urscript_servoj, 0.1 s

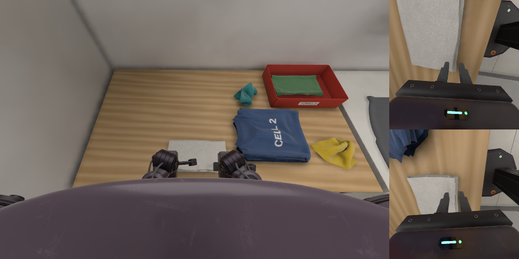R joints -26 23 -32 122 7 -81 -58, 281 -118 72, 14 1 -99, -99 1 -14, 24. L joints -19 24 -44 119 27 -83 -69, 284 92 73, 14 0 -99, -99 0 -14, 24. Torso joints 890. Base. Head 0 62. Camera 116 0 762, 47 0 -88, 0 -100 0
servoj([-0.4557, 0.4033, -0.5562, 2.1287, 0.1217, -1.4143, -1.0117]) # right
rq_move(199) # right
servoj([-0.3279, 0.4110, -0.7624, 2.0808, 0.4748, -1.4529, -1.2023]) # left
rq_move(199) # left
set_torso([0.890])
set_base([0.000, 0.000, 0.0000])
set_head([0.0008, 1.0828])

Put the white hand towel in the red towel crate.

servoj([-0.4411, 0.3935, -0.5619, 2.1095, 0.1199, -1.4128, -1.0108]) # right
rq_move(128) # right
servoj([-0.3218, 0.3989, -0.7619, 2.0636, 0.4707, -1.4488, -1.2034]) # left
rq_move(127) # left
set_base([0.000, 0.000, -0.0001])
set_head([0.0008, 1.0816])
